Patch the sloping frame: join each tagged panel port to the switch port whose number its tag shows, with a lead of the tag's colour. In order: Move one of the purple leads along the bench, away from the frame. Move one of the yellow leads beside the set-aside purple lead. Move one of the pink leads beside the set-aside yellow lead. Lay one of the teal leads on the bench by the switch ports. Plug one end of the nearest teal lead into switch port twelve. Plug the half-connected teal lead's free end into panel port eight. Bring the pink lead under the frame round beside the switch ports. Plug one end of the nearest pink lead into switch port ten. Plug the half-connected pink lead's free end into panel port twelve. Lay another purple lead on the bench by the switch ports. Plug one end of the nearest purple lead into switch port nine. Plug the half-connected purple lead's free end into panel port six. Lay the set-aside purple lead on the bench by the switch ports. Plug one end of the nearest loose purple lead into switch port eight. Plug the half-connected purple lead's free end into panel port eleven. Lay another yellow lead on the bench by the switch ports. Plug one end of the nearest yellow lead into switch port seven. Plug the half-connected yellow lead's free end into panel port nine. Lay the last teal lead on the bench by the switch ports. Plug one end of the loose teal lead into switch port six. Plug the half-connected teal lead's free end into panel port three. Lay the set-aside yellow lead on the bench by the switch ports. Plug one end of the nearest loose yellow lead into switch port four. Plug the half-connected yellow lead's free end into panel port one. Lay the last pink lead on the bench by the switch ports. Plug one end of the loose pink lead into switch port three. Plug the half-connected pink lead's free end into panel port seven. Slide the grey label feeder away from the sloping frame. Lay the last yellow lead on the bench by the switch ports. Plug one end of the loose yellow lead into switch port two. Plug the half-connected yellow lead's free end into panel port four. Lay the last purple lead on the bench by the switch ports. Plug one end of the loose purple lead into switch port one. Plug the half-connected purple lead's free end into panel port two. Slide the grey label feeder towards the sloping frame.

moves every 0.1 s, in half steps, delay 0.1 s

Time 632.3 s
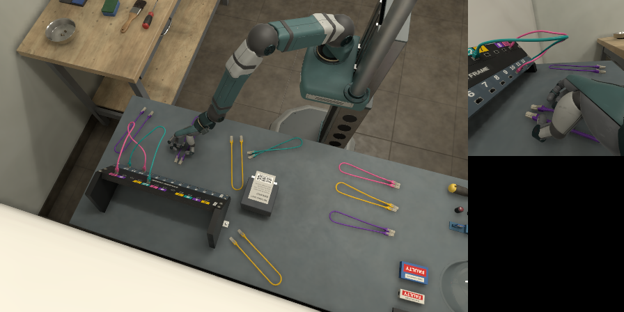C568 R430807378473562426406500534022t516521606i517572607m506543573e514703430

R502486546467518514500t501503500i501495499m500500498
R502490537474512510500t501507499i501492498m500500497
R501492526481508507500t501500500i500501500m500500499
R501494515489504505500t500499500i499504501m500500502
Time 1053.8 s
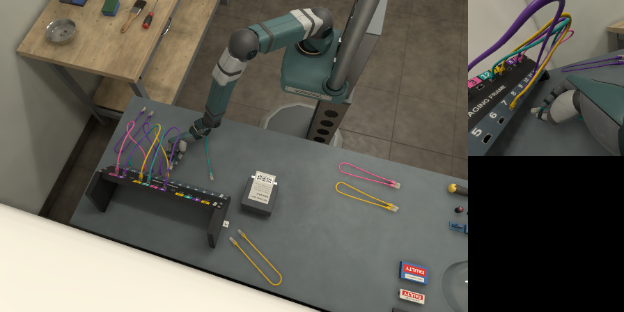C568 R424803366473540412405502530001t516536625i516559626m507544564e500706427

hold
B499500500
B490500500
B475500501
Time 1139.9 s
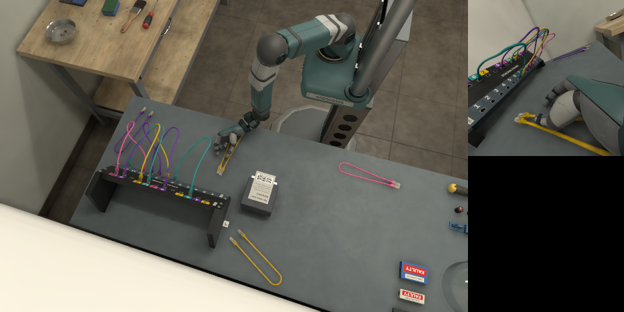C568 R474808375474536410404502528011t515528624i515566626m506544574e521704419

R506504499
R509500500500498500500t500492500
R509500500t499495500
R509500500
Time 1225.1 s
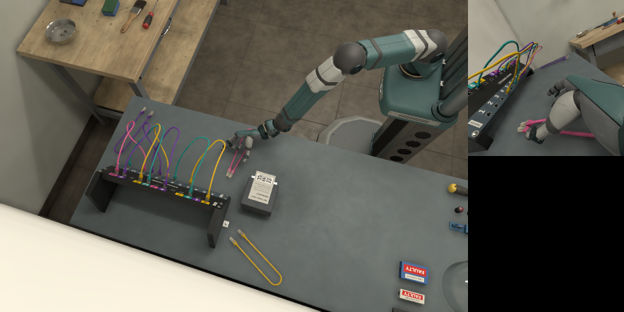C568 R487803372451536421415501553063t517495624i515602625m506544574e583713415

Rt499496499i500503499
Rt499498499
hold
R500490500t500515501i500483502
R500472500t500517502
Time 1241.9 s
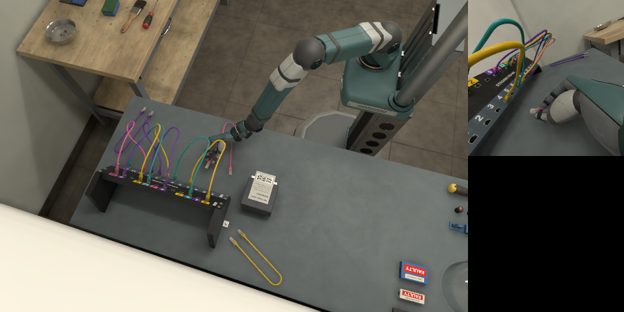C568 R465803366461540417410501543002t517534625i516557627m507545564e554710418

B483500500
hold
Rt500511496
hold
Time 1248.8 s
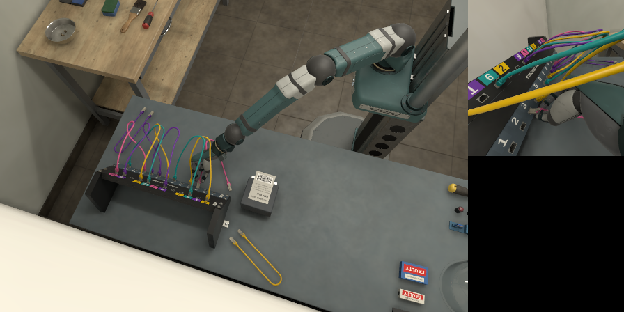C568 R453795345483569430406509532001t514534625i516557627m507545564e561721411

R496498497510494493500
R498496496508494494500t502512497i502488496
R498498496507496497500
R499500494505496497500t502513496i503486495m500500499
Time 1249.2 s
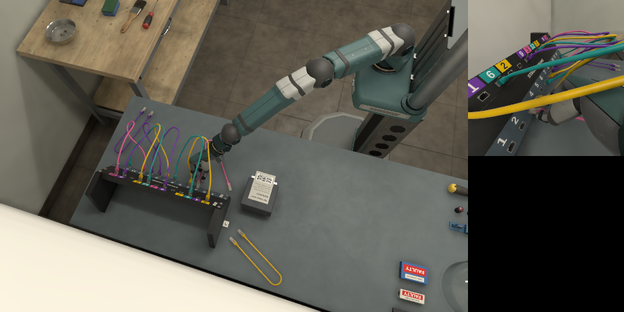C568 R453795344489575435405511529001t514534625i516557627m507545564e561724411

R499500494t501512496i502488496
Rt502513496i502486496
R500500496t502515496i502485495
R502502495t502517495i503483494
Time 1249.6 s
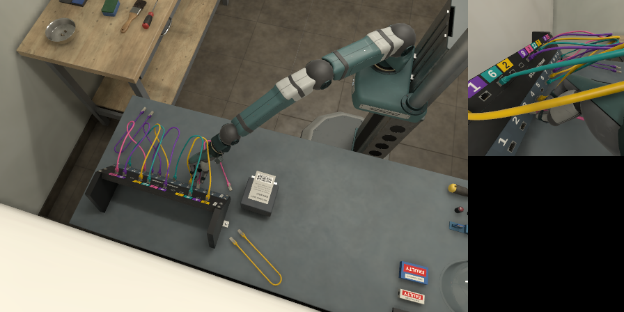C568 R453795344490576436405511528001t514534625i516557627m507545563e561727411

R500502496t502518494i503481493
R500502496t503520493i503480492
R500502496
hold
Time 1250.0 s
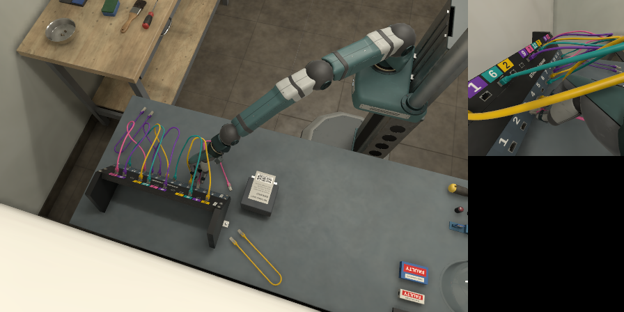C568 R453795344490576436405511528001t514534625i516556627m507545563e561727411

hold
R500502496498500501500
R502502495495502503500
R503504496492504506500
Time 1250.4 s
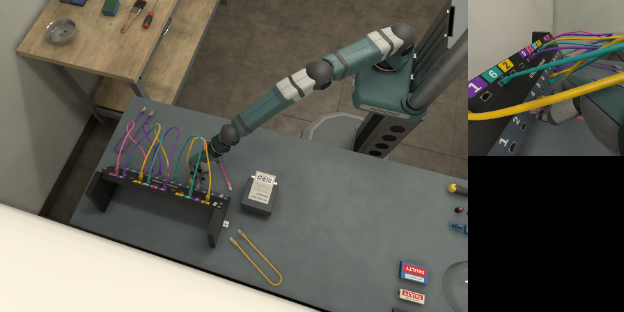C568 R453794343490576435405511528001t514534625i516556627m507545563e561727411

R503504496492504506500
R505504496492504506500
R505504496492504506500
R505504496492504506500
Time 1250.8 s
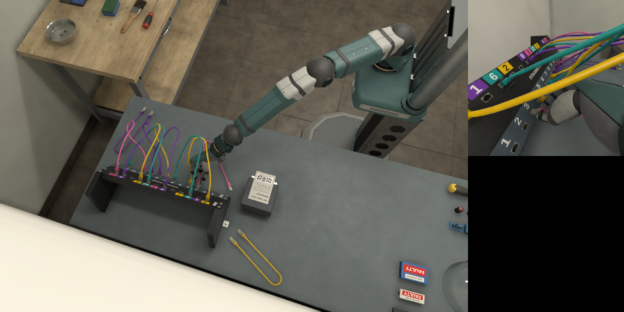C568 R453794343485572432405509530001t514535625i516556627m507545563e561723411

R502504495492502506500
R502502495495502503500
hold
hold
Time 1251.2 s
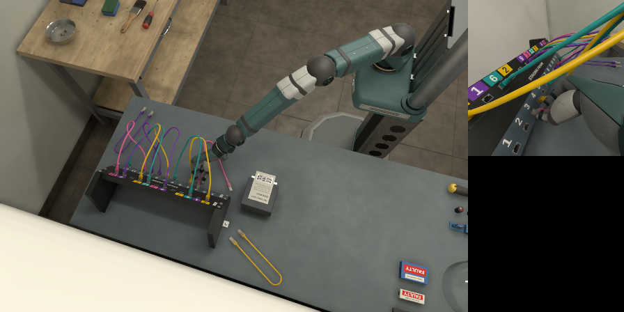C568 R453794343482567428405508532001t514535625i516557627m507545563e561722411

hold
hold
hold
hold
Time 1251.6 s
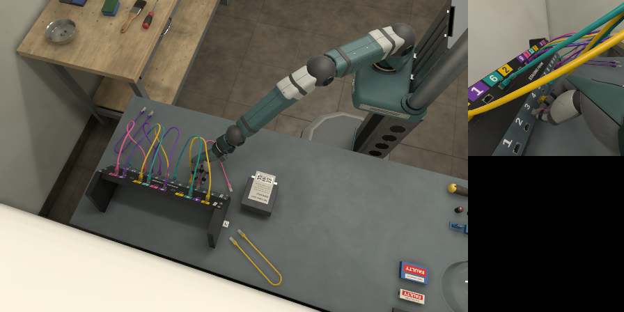C568 R453794343482567428405508532001t514535625i516557627m507545563e562722411

hold
hold
hold
hold
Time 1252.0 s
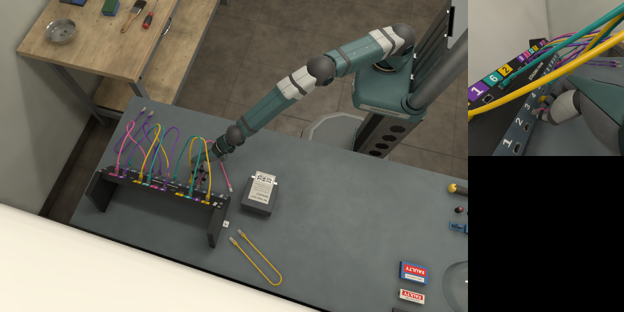C568 R453794343482567428405508532001t514535625i516557627m507545563e562722411

R499502498t502515495i503484494m500500502
Rt502505497i501495497m500500504
Rt501497499i499505499m500499509
R502502499497500504500t501495500i499507499m500499506
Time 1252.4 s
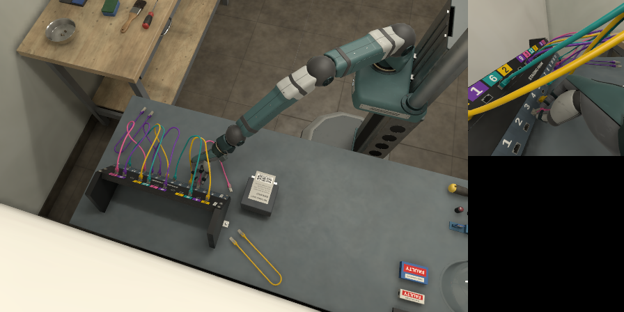C568 R453795343482567429405508532002t515534625i516557626m507544565e561722411

R504502503495502509500t501495500i499507499
R505502506492502511500i499507499m499500503
R504502509492502511500t500499500m499500503
R503504512492502511500i499506500m499500504
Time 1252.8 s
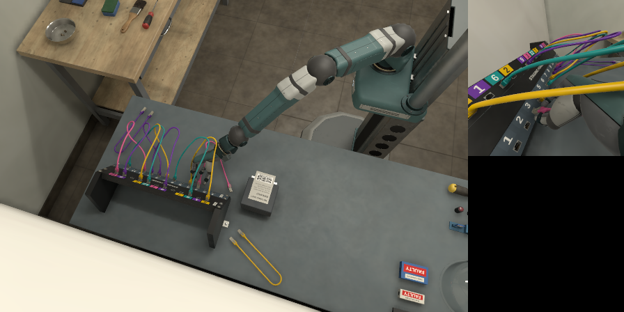C568 R454795343478564426405504532008t515529624i516561625m507544571e562720411

R502504514492502511500m500500504
R501502513494502510500i499505501m500500504
R502502510494502507500
Ri499504502
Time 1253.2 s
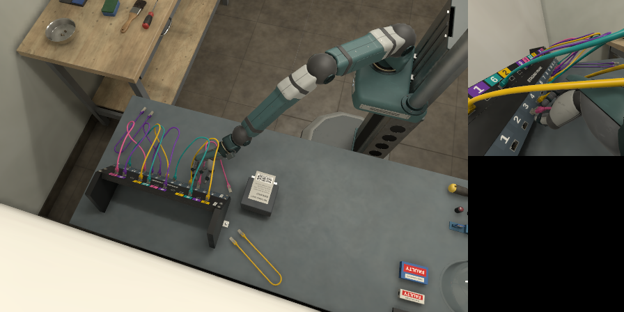C568 R454795344472558424405498533009t515529624i515565624m506543576e562719411

R502504504
Ri499502501
Rt500505500i500494500m500501498
R499502503i501493500
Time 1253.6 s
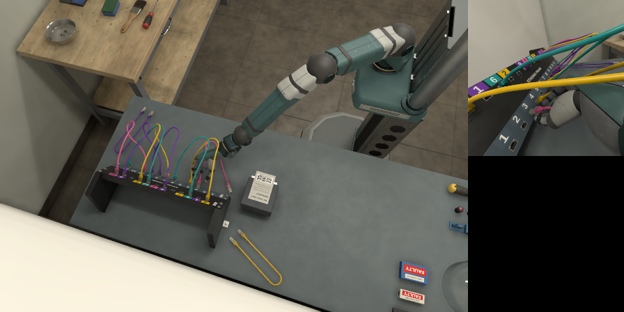C568 R455795345472557423406498533011t515530624i515567626m506543577e562719412

Rt500505500i501492500m500500498
Rt500505500i501492500
Rt500505500i501493500
Ri501494500
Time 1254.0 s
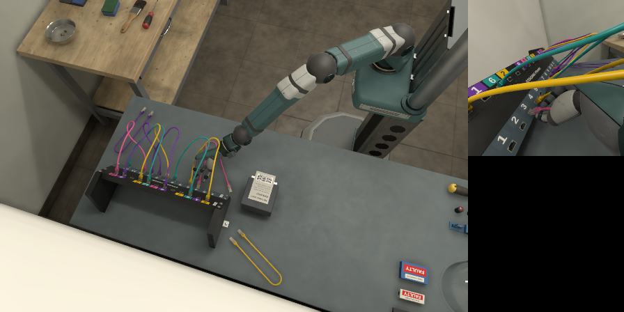C568 R454795345472557423406498533001t515535625i516559626m506543574e562719412

Rt500504499i501493498
Rt500509497i501488496m500500498
Rt500510497i501488496m500500497
Rm500500497
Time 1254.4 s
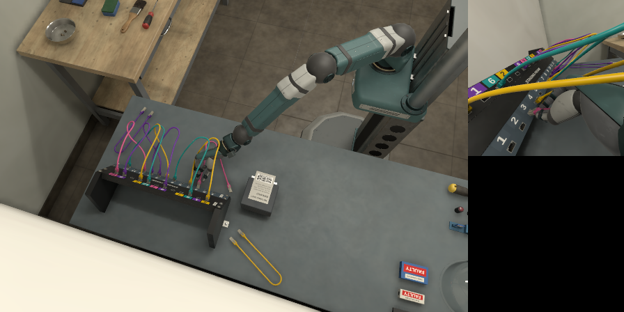C568 R454795346471557423406498533000t515536625i516554626m506543573e562719412

R503500496t501512496i502489496m500500497
R502498495t501513496i502488496m500500497
R502496490t501514496i502487496m500500497
R501496488
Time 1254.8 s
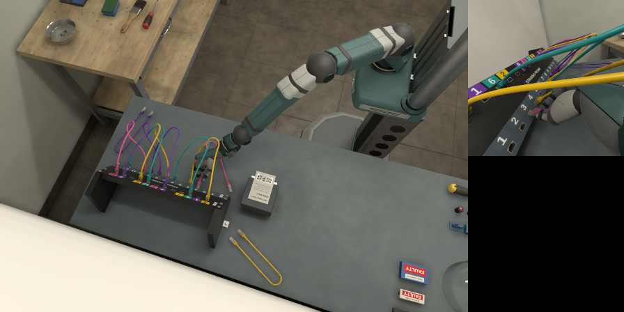C568 R454795345472557423406498533000t515535625i516553626m506543569e562719412

R501498488500498500500m500500497
R499502489
R499502487
R499504487t501515495m500500497
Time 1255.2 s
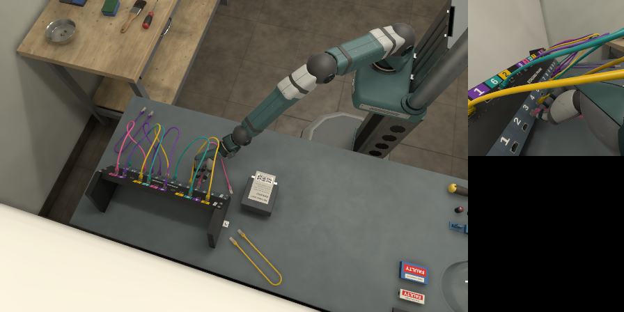C568 R454794344472557423406498533000t515536625i516553626m506543567e562719411

R498506486
R498506486
R499506487m500501498
hold
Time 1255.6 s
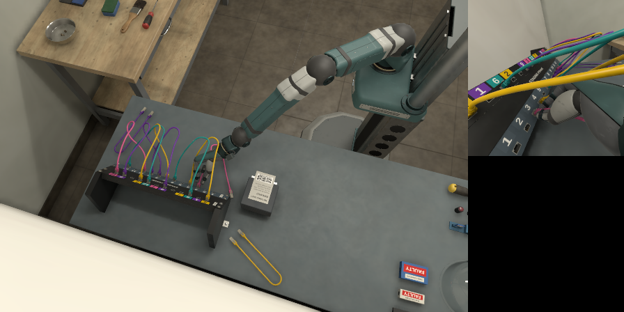C568 R453795343472557423405498533000t514536625i516554626m506544564e562721411

hold
R501502497
R502500504
R502500504
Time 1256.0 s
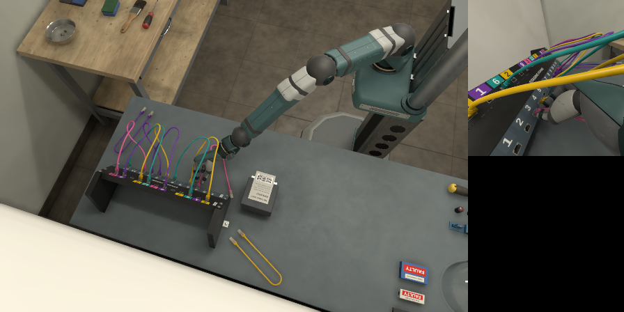C568 R453794343472557423405498533000t514536625i516554626m506545563e562721411

hold
R503500501499500498500
hold
R501500502
hold
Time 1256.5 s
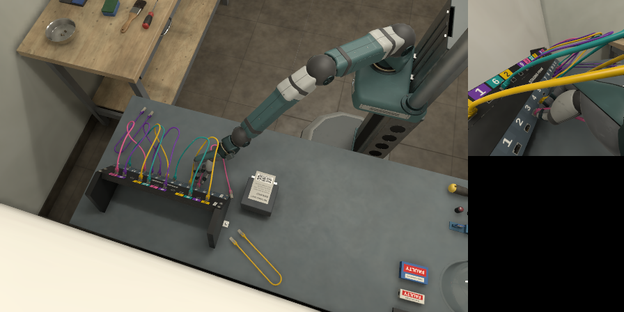C568 R453794343472557423406499533000t515536625i516554626m506545563e562720411

R501498502
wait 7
Rt502511496i502489496m500500501
Rt501502498i500500499m500499505
R502500504t501494499i499512500m500499509
Rt500491500i499513500m500499507
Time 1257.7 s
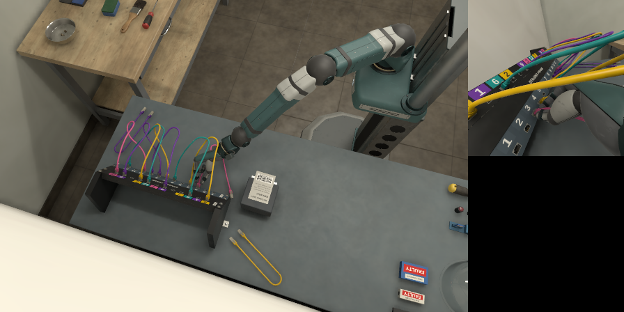C568 R453794343472557423406499533000t515536625i516554626m506544564e562720411

Rt500490500i499513499m500500505
Rt499494500i499510498m500500504
Rt500498500i499508499m500500505
Ri499508500m500501506
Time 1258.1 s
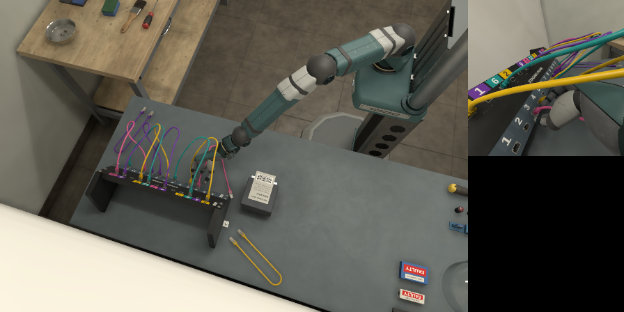C568 R454795343472557423406499533012t515527624i516564625m506543571e562720411

R498490501i499508501m500501506
R501476502
R504460503i498508501
R509450505
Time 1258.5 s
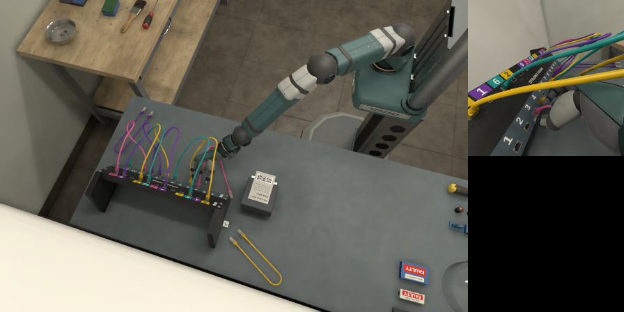C568 R455793344473558423406499533014t515527624i515567624m506544576e562718411

R513452505i499503501
R513458505i500497501m500500499
R510472502i501494500
Ri501494500m500499498
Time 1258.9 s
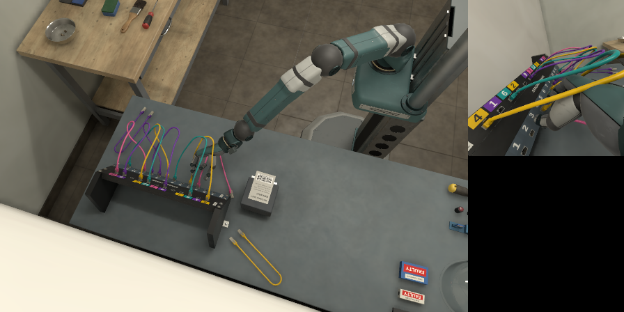C568 R457784345472557423406499533017t515527624i514573625m506544578e564709412

Rm500500498
Rm500500498
hold
Rm500500499
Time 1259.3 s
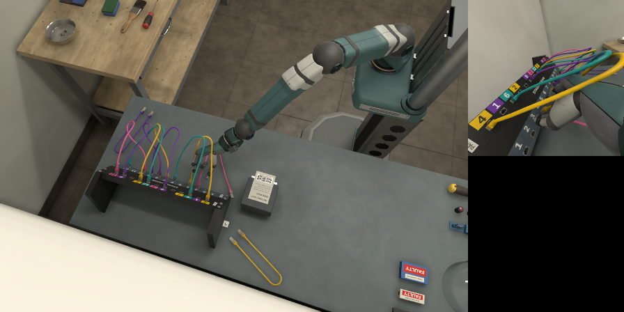C568 R457782345473557423406499533014t515527624i515567625m506544575e565707412

hold
hold
R519500502
R537502504500498500500t500504499i500496499m500500499
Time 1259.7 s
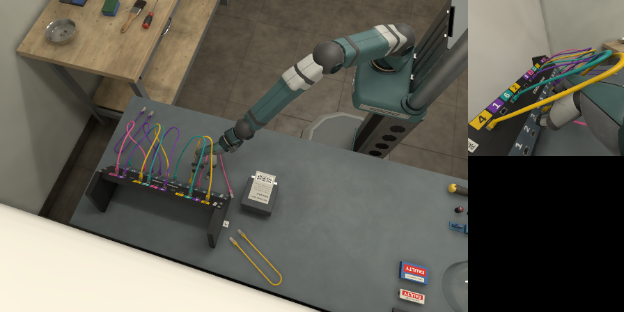C568 R457782345473557423406499533014t515527624i515567625m507544574e565707412

R554502506t500501500i500499500m499500500
R561504507500496500500t500504499i500496499m500500499
R564506505500496500500t501507499i501493499m500500497
R566506504500496500500t500499500i500501500m500500501
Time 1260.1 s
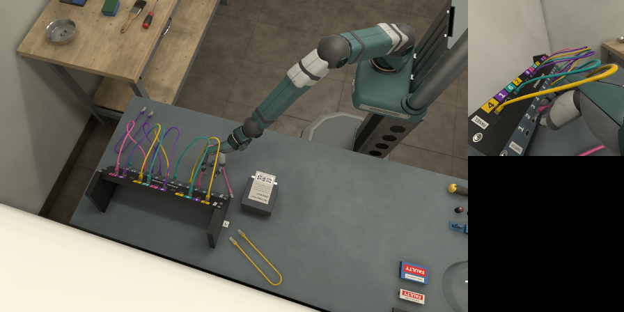C568 R467783346474557422405499531011t515529624i515565625m506544574e568700413

R568504503500496500500m500500501
R569502501500494500500
R578502492498494501500
R592504483497492499500
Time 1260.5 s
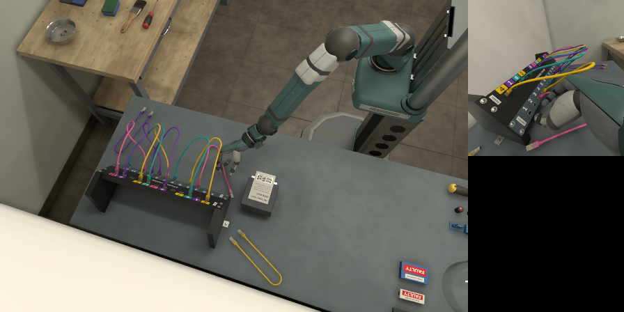C568 R481784347476557421404498528011t515528624i515565625m506544574e572692413

R609502473496488500500
R622500463494486501500
R629500459494484501500
R632500456494482501500
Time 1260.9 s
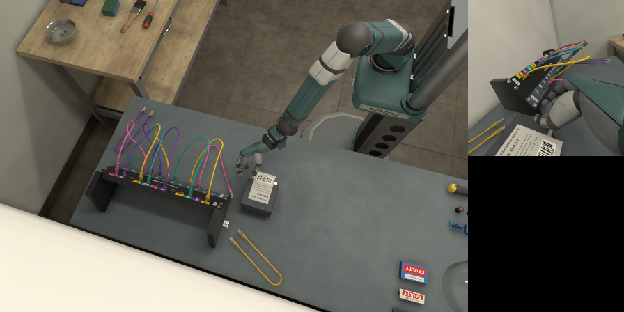C568 R502784343482554418402499521012t515528624i515566625m506544574e580685410

R635500454493480499500
R635500454491480500500
R635500454491480500500
R634500452493478499500
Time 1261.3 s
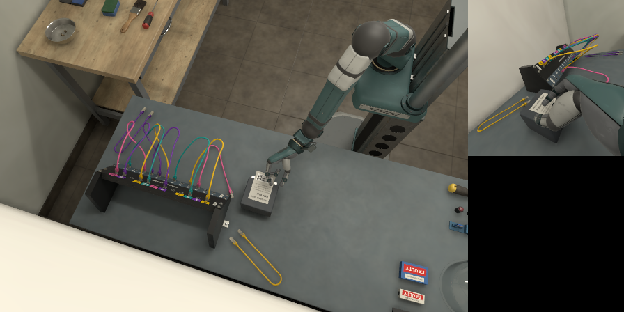C568 R526784336491551414401499510012t515528624i515566625m506544574e588680405

R634500452493476499500
R635500454492476497500
R635500454492476497500
R635500454492474497500
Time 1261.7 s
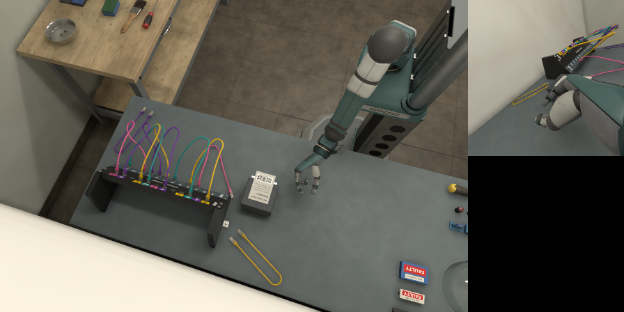C568 R557784326506545411400500493012t515528624i515566625m506544574e598679398

R635500454492474497500
R635500454492474497500
R633500455494474496500
R628500457494474496500
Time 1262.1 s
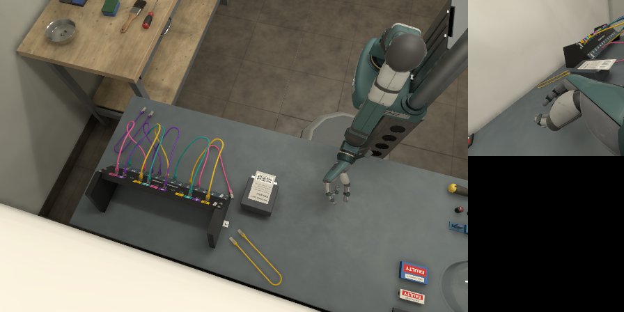C568 R585783318523540411403501475012t515528624i515566625m506544574e609679391

R615500462494476496500
R596500468495480498500
R571500478496486497500
R548500484497490499500
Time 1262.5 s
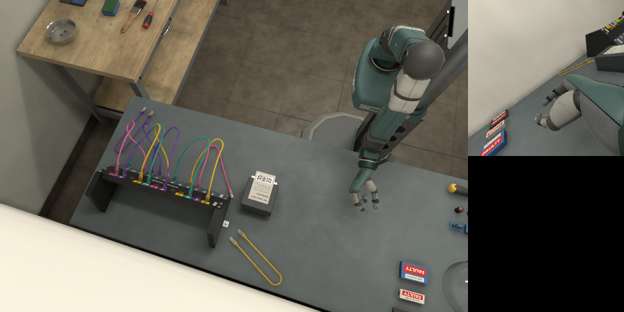C568 R608783310538536415409501459012t515528624i515566625m506544574e619681386

R527498492
R512500497500498500500
hold
hold
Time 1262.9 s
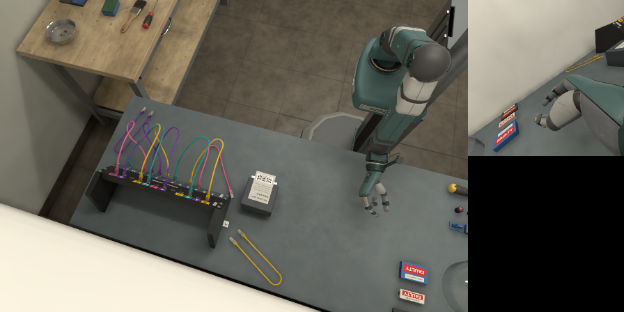C568 R615783308542535417411501455012t515528624i515566625m506544574e622681385

hold
B504500500
B511500500
R498498501 B520500500
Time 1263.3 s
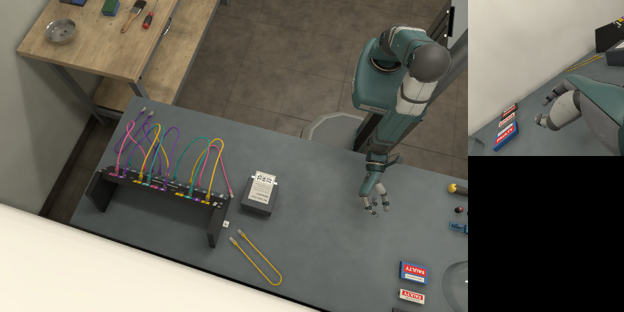C568 R615783308542535417411501455012t515528624i515566625m506544574e622681385

B529500500
B537500500
B544500500
B550500500
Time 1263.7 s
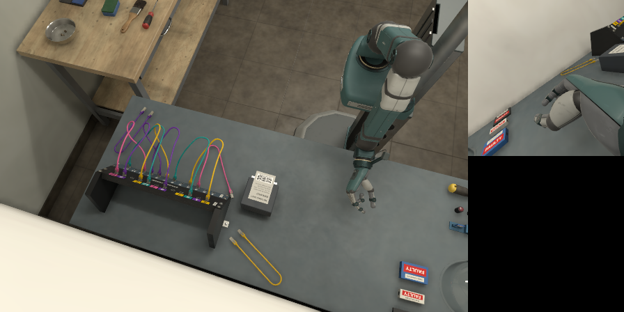C568 R602783313542535417411501455012t515528624i515566625m506544574e611681389

B556500500
B561500500
B566500500
B570500500
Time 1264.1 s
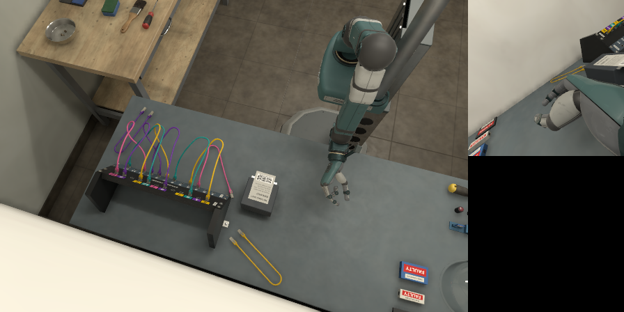C568 R579783320542535417411501455012t515528624i515566625m506544574e590681396

B573500500
B574500500
B574500500
B574500500
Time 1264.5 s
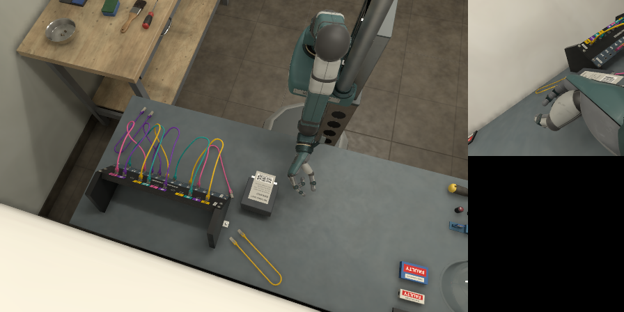C568 R554783328542535417411502455012t515528624i515566625m506544574e561681405

B573500500
B570500500
B567500500
B563500501
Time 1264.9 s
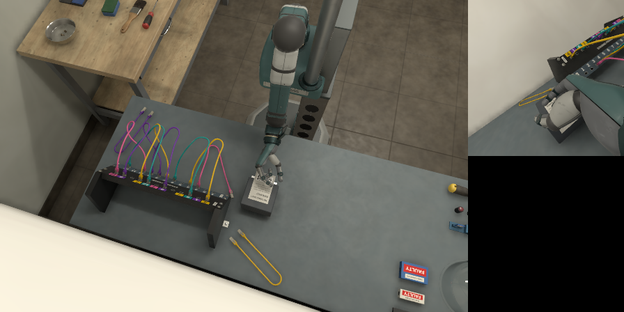C568 R525783337542535417411502455012t515528624i515566625m506544574e532681414

B557500501
B551500500
B545500500
B538500500
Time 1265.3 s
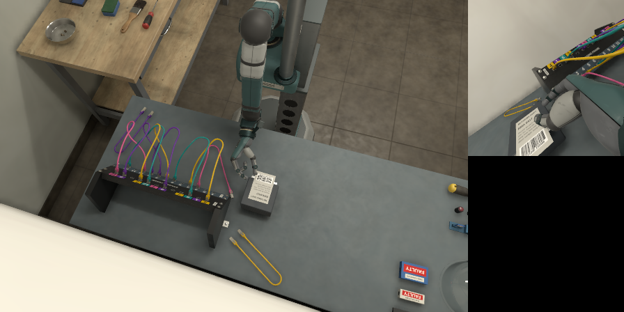C568 R500783345543535417411502455012t515528624i515566625m506544574e509681421

B530500500
B522500500
R502500499500500500500 B514500500
hold
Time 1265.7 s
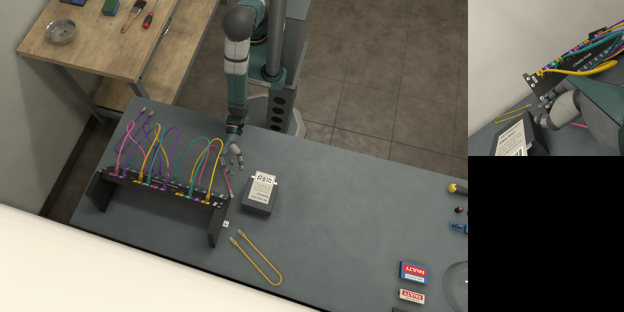C568 R489783349543535417411502455012t515528624i515566625m506544574e497681425

hold
hold
hold
hold
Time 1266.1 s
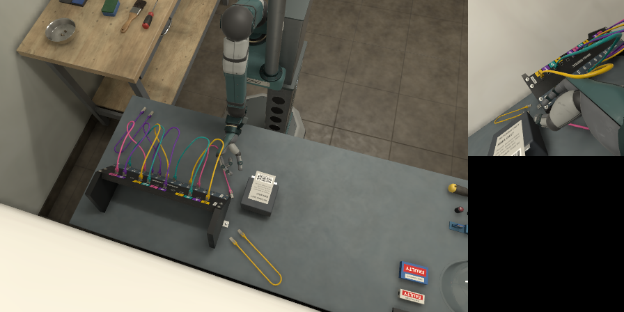C568 R488783349543535417411502455012t515528624i515566625m506544574e495681426

hold
R500502500
R494514496
R489530492500502500500
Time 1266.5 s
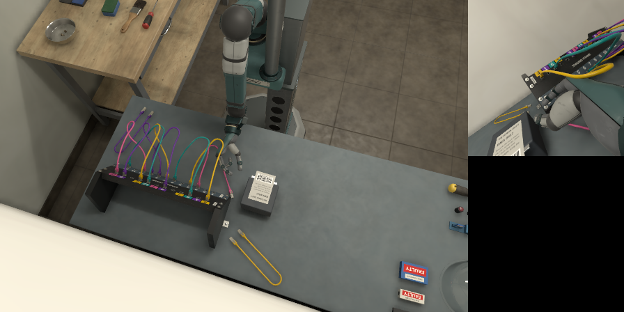C568 R488784349542535417411502455012t515528624i515566625m506544574e495681426

R485544487
R483552484500502500500
R483554484500502500500
R487554486
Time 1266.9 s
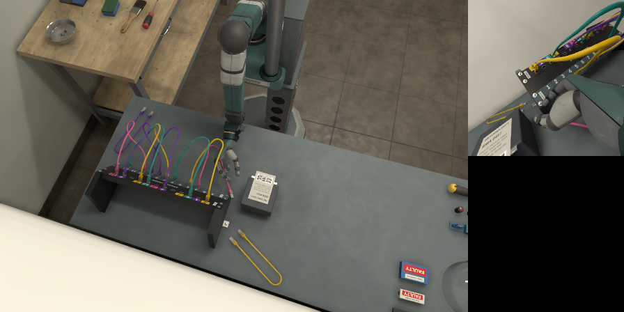C568 R485793346541535416410502457012t515528624i515566625m506544574e493689421

R491548486
R496542486
R498538490
R498532492
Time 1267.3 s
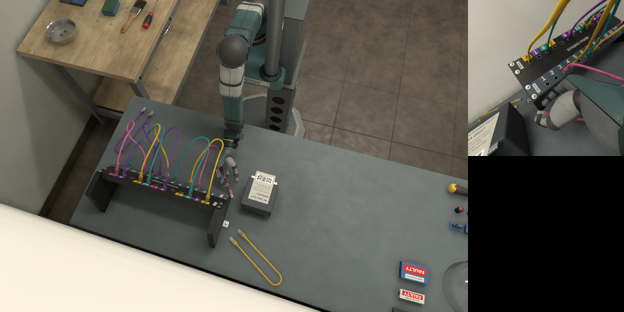C568 R484802343541535416410502457012t515528624i515566625m506544574e492699415

R498518496
hold
hold
R500500500
R500500500
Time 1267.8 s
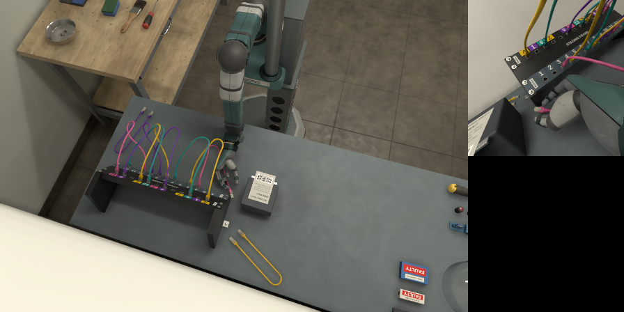C568 R484806342541535416410502457012t515528624i515566625m506544574e491703414

hold
R499500498
R495504489
R492508477
R492512479
R494514487
